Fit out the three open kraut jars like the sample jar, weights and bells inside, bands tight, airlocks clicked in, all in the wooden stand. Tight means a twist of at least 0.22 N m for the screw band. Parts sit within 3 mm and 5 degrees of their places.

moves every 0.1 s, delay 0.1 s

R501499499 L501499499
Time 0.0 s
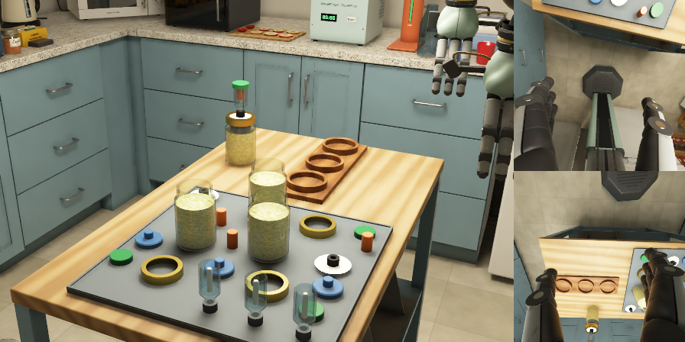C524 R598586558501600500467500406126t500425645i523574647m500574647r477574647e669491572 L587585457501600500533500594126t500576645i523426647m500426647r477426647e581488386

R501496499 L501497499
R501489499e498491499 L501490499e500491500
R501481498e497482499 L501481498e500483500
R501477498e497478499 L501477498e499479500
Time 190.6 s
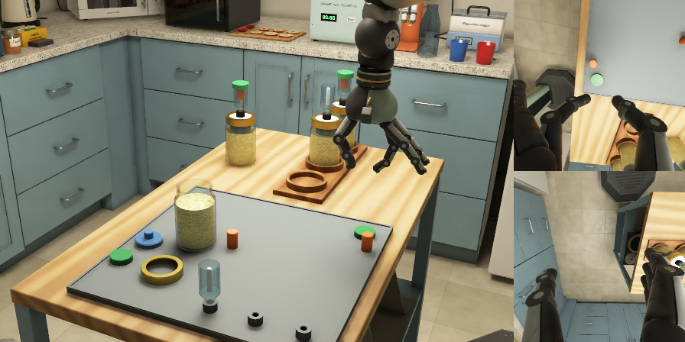C524 R607575693501600500466500406126t500425645i523574647m500574647r477574647e677480706 L550617511500600497406501534031t500528645i523399630m500479646r477398629e597513466

L505543479t500499500e506527491
L504540487501500500500i500500501m500498500e501525497
Re497501499 L503531494e499520500
L502521498e498512503
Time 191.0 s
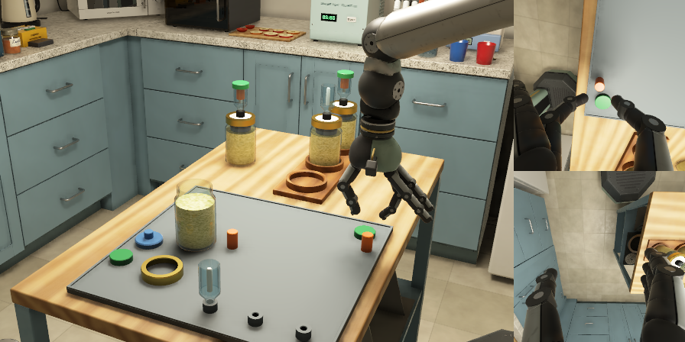C524 R606575693501600500466500406126t500425645i523574647m500574647r477574647e677480706 L552635503501600499406501534034t500527645i523398630m500475647r477398629e600526461

L501512500i500499499e496507503
Li500498498e498502503
hold
hold
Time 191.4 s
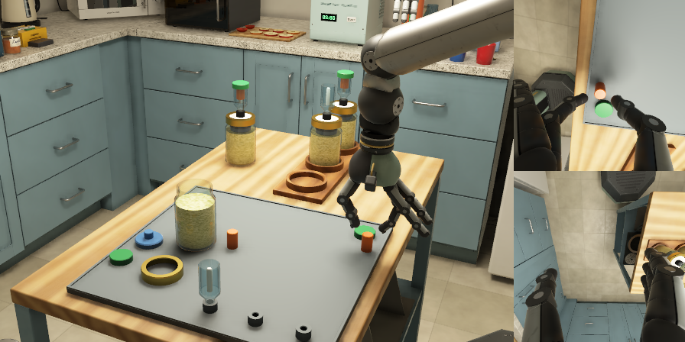C524 R606574693501600500466500406126t500425645i523574647m500574647r477574647e677480706 L552640503500600499406501534034t500527645i523399631m500475647r477398629e600529462

hold
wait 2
L502499502
hold
L501499501
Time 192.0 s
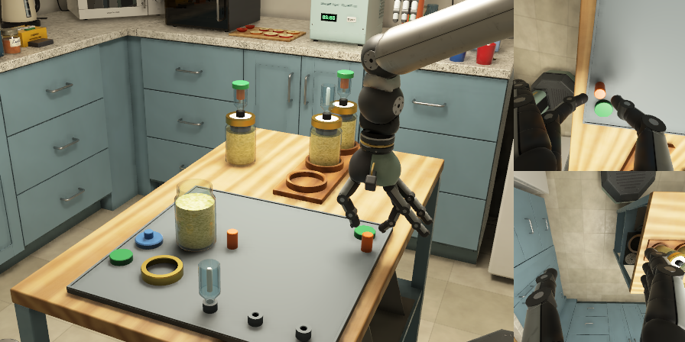C524 R606575693501600500466500406126t500425645i523574647m500574647r477574647e677480706 L552640503500600499406501534034t500527645i523399631m500475647r477398629e600529462

hold
hold
L501501501501500500500
L501504501
L502507500
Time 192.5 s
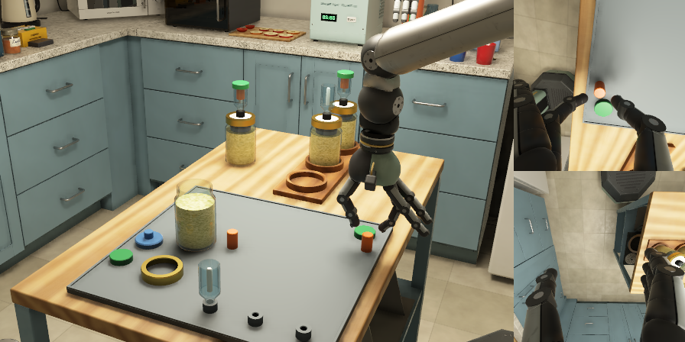C524 R606575693501600500466500406126t500425645i523574647m500574647r477574647e677480706 L552640503500600500406500534034t500527645i523399631m500475647r477398629e599529462

L502510500t500498500i500498498m500502500
L501510500t500495500m500505500
L500507500m500505500
L501504501t500495500m500505500
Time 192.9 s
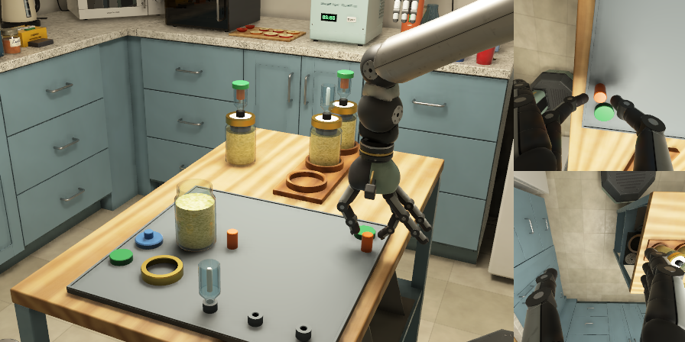C524 R606575693501600500466500406126t500425645i523574647m500574647r477574647e677480706 L552644503501600500406501534031t500525645i523400631m500477647r477398629e598530463

L501502501t500495500m500505500
Lt500495500m500505500
Lt500495500m500505500
L501499500t500498500m500502500
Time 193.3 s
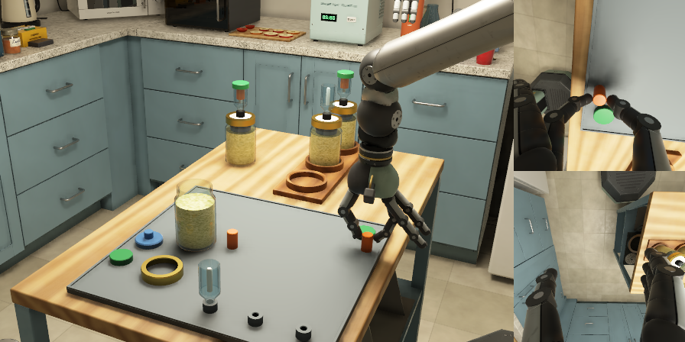C524 R606575693501600500466500406126t500425645i523574647m500574647r477574647e677480706 L552646503501600500406500534019t500520645i523400631m500483647r477398629e598531463

Lt500498499i500498498m500506498r500501501
Lt500497499i500501501m500508497r500506505
Lt500495498i500503503m500509497
L501498500i500504503m500507497r500506505
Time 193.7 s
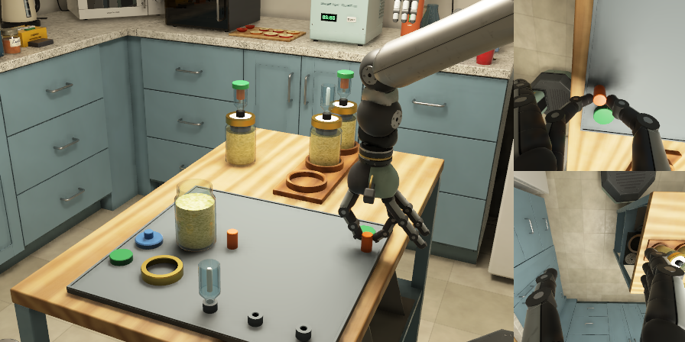C524 R606575693501600500466500406126t500425645i523574647m500574647r477574647e677480706 L552646503500600500406500534017t500519645i523401633m500484647r477401632e598531463

L502493500i500504503m500507498r500506505
L501486501i500503502r500506505
L501477502500499500500i500504503r500503502
L501468504i500504503r500500499
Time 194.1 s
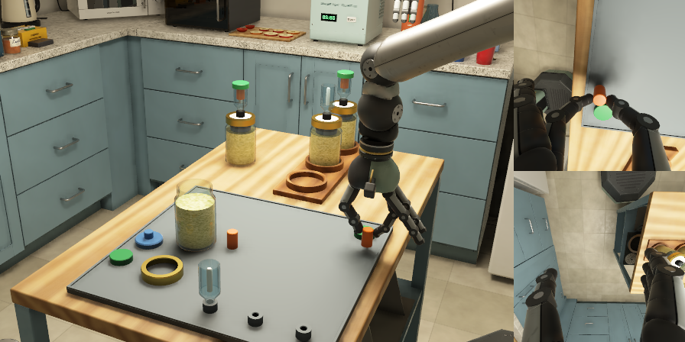C524 R606575693501600500466500406126t500425645i523574647m500574647r477574647e677480706 L552642504500600500406500534016t500518645i523406636m500484647r477407637e599530462

L500459509
L500454515
L500453521500499500500
L499454527e490482510
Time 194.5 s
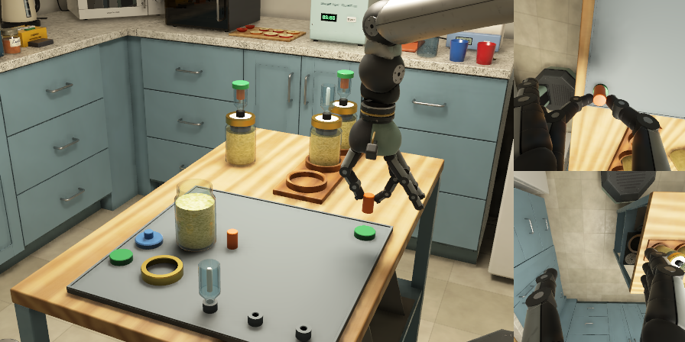C524 R607575693501600500466500406126t500425645i523574647m500574647r477574647e677480706 L552624508500600501406500533016t500518645i523409639m500484647r477411640e601526460

L499458532e484475518
L498461535499499499500e481471523
L497463539e480470527
L497467541500499500500e480469532
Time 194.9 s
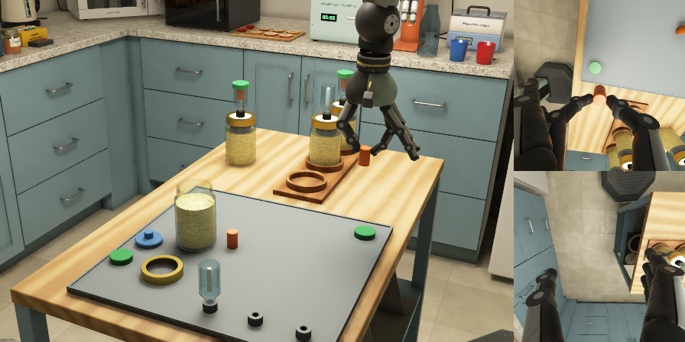C524 R606575693501600500466500406126t500425645i523574647m500574647r477574647e677480706 L550607522500600500405500531016t500518645i523409639m500484647r477411640e596517466

L498471543e481472534
L498474545e482470539
L497478546500499500500e483474541
L496480548e483483541
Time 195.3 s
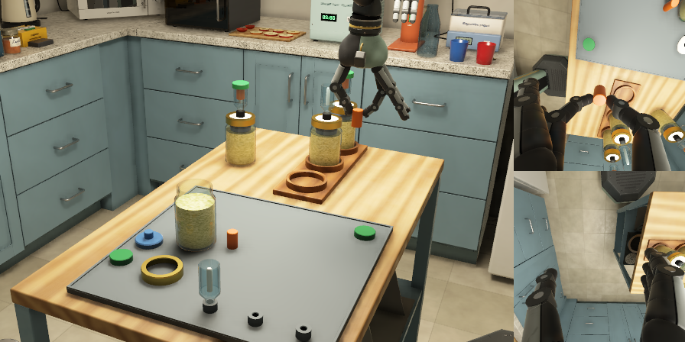C524 R606575693501600500466500406126t500425645i523574647m500574647r477574647e677480706 L549595541500600500405500531016t500518645i523409639m500484647r477411640e588503480

L496484550e484486543
L496487550e488481547
L496489550501499500500e490484549
L497491550e491492548
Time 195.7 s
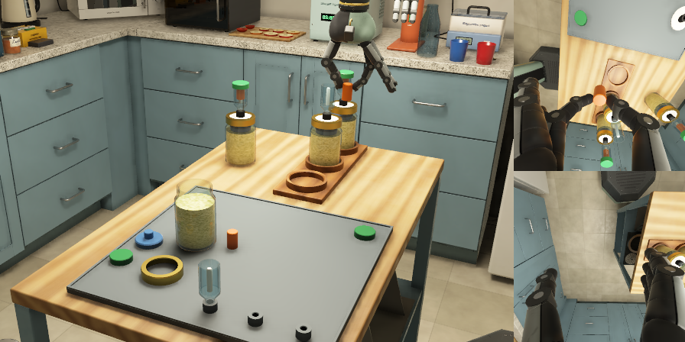C524 R606575693501600500466500406126t500425645i523574647m500574647r477574647e677480706 L546589563500600500405500530016t500518645i523409639m500484647r477411640e582495499

L496495551
L496498550500499500500
L496499549
L496501547
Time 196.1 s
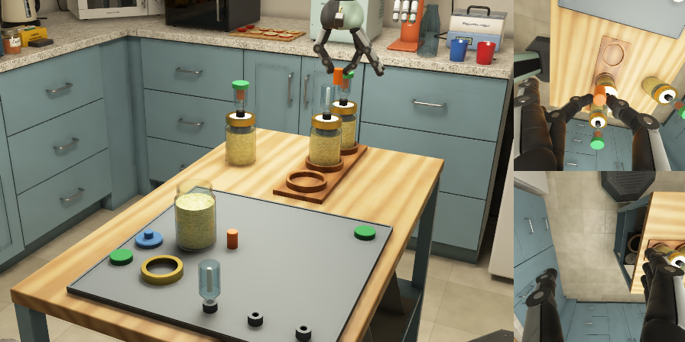C524 R607575693501600500466500406126t500425645i523574647m500574647r477574647e677480706 L544587585501600500404501528016t500518645i523409639m500484647r477411640e579493520

L496503540
L498504531
L499507518
L500508508501499501500
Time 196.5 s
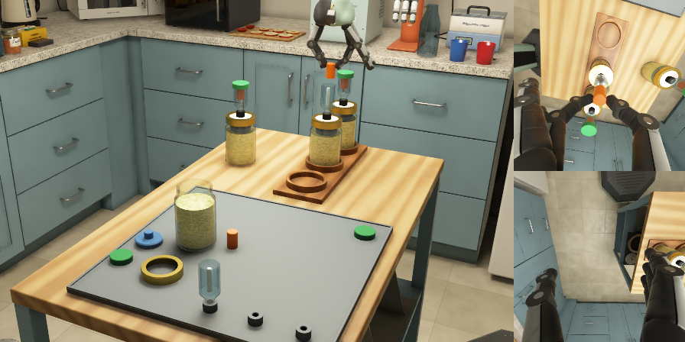C524 R607575694501600500466500406126t500425645i523574647m500574647r477574647e677480706 L543589602501600499404501528016t500518645i523409639m500484647r477411640e578496538

L500506500
hold
hold
hold
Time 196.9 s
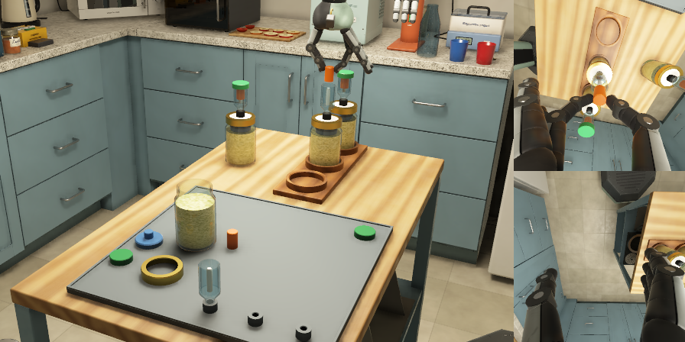C524 R607575693501600500466500406126t500425645i523574647m500574647r477574647e677480706 L542591603500600500404500527016t500518645i523409639m500484647r477411640e578498540

hold
L501499499
L501499498
L501499497
hold
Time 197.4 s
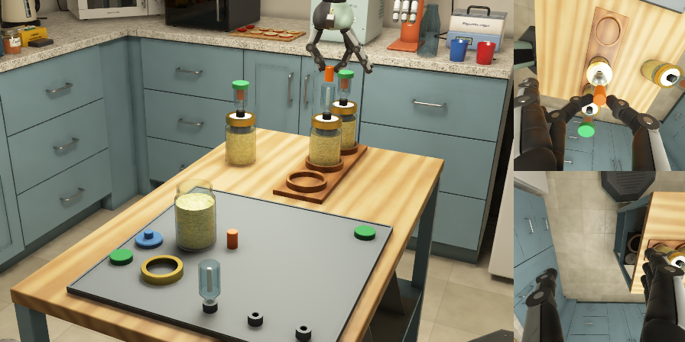C524 R607575694501600500466500406126t500425645i523574647m500574647r477574647e677480706 L542591603500600500404500527016t500518645i523409639m500484647r477411640e578498540

hold
hold
L501502499499500499500
L502505500499500498500
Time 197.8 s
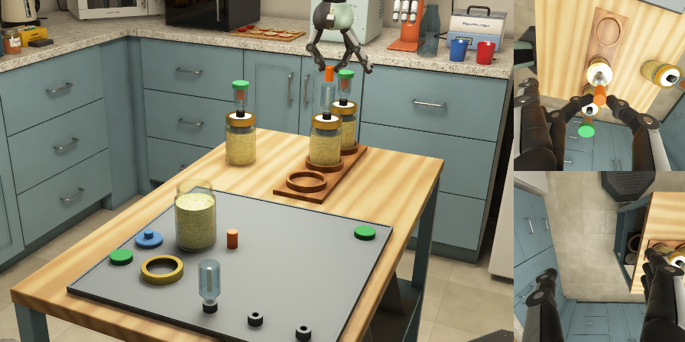C524 R607575693501600500466500406126t500425645i523574647m500574647r477574647e677480706 L542591603500600500404500527016t500518645i523409639m500484647r477411640e578497539

L502509500
L501511499
L501511498
L501509498
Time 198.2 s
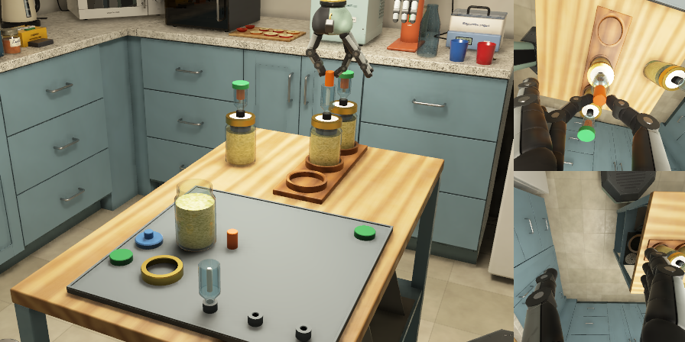C524 R607575694501600500466500406126t500425645i523574647m500574647r477574647e677480706 L542594603502600499404502527016t500518645i523409639m500484647r477411640e577500541

L501506498
L501503499
L501501499
hold
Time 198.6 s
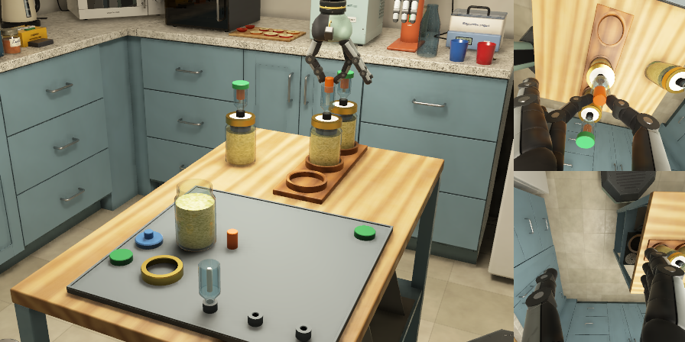C524 R607575693501600500466500406126t500425645i523574647m500574647r477574647e677480706 L543598603502600499404502527016t500518645i523409639m500484647r477411640e577502541

hold
Lt500498500m500504499r500498498
Lt500501500m500501500r500499500
Lm500499500
hold
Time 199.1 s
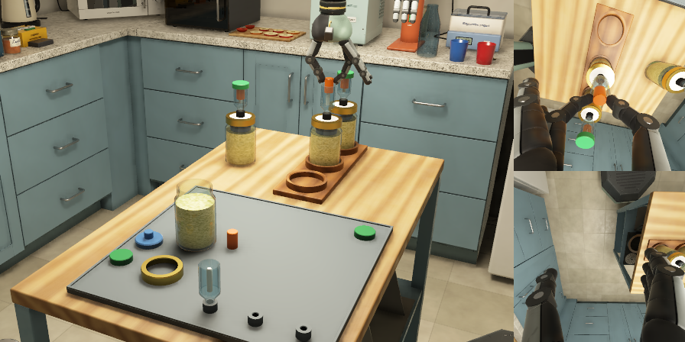C524 R607575693501600500466500406126t500425645i523574647m500574647r477574647e678480706 L542598603502600499404502527018t500519645i523409639m500484647r477412641e577502541

Lt500501500m500499500
Lm500499500r500501501
Lt500504500m500496500r500502502
Lr500501501
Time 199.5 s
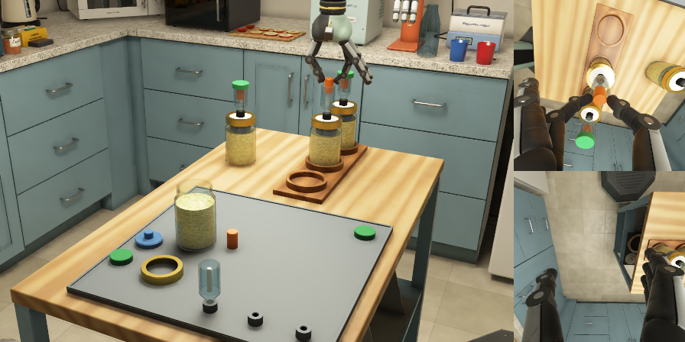C524 R607575693501600500466500406126t500425645i523574647m500574647r477574647e677480706 L542598603502600499404502527020t500520645i523409639m500482647r477410640e577502541

Li500495496m500496500r500494496
Lt500501500i500492494r500490493
Li500491493m500499499r500493495
Li500493494r500495496
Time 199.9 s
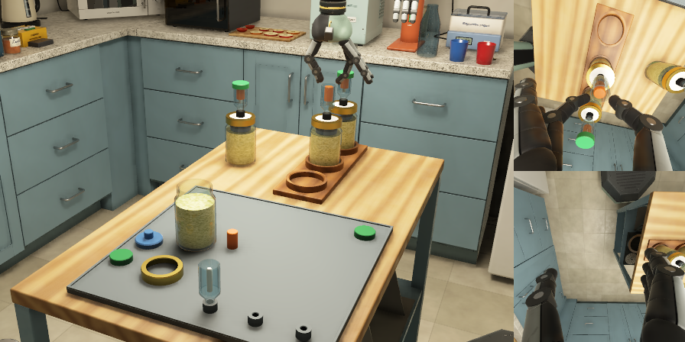C524 R607575693501600500466500406126t500425645i523574647m500574647r477574647e677480706 L542598603502600499404502527028t500524645i523405636m500478647r477407637e577502541

Lr500495495
Li500497497
L501497497t500503500m500497500r500493494
L502493495t500507500m500493500r500494495
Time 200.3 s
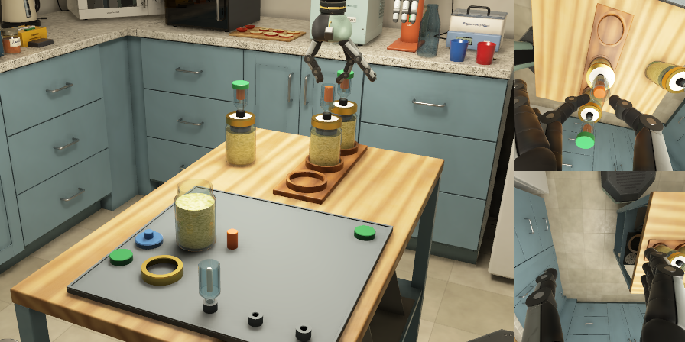C524 R607575693501600500466500406126t500425645i523574647m500574647r477574647e677480706 L542598603502600499404502527028t500524645i523399630m500478646r477403634e577502541

L503491488500498500500t500510500m500490500r500494494
L505493477500496500500t500511500m500490500r500498498e500491480
L507495465500495500500r500498498e499493468
L509496456500493500500r500498498e499496459
